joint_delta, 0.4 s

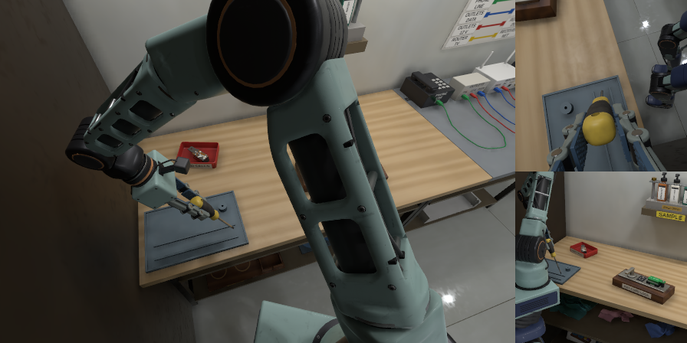R joints -41 39 36 100 -41 74 156, 282 361 193, 21 -38 -90, -88 -48 0, 31. Torso joints 404. Base. Head 12 51. Camera -6 151 735, 61 13 -78, 21 -98 0

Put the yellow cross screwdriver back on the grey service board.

R488540498497487454525469 B500500500 E499500
